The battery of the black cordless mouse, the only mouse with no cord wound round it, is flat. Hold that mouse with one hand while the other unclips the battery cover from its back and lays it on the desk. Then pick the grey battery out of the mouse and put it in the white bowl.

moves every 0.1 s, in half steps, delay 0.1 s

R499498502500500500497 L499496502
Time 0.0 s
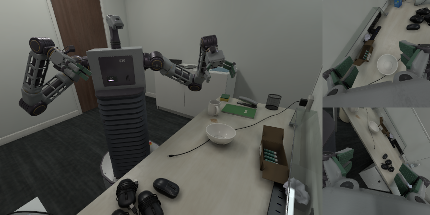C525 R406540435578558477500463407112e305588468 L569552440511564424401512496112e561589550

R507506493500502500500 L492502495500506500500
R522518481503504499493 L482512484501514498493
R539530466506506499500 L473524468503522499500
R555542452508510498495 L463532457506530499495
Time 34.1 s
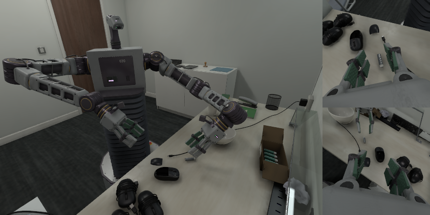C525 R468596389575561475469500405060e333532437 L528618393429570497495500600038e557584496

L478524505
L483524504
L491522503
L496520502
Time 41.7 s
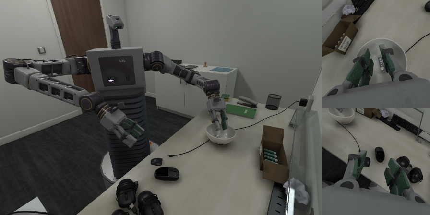C525 R468595389575561475469500405060e333532437 L572609429507571430401500490028e558583568

L526420512500500500532e514482493
L525430509
L519448507
L509468504
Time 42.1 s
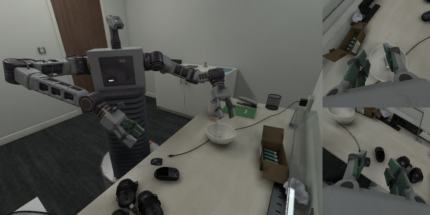C525 R468596389575561475469500405060e333532436 L578595431507571430400500490060e560581567

hold
hold
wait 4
L500496500
hold
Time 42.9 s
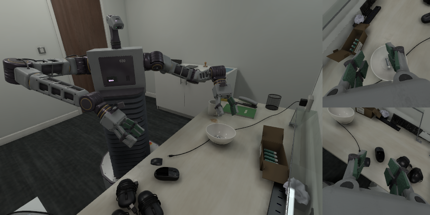C525 R468596389575561475469500405060e333532437 L578594430507571430401500490060e561581567

hold
hold
L496496502
hold
hold
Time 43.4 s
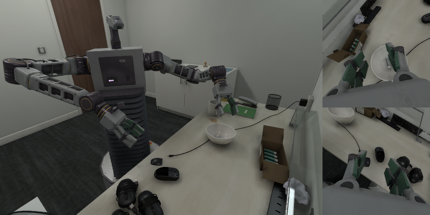C525 R468596389575561475468500405060e333532436 L578594430507571430401500490060e561581567

hold
hold
hold
hold
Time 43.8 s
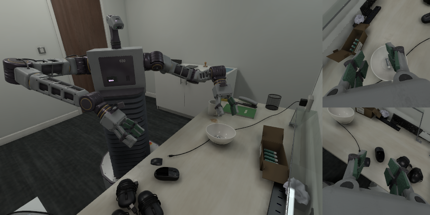C525 R468596389575561475468500405060e333532436 L578594430507571430401500490060e561581567

hold
hold
hold
hold
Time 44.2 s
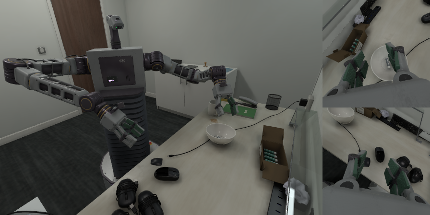C525 R468596389575561475468500405060e333532436 L578594430507571430401500490060e561581567

done
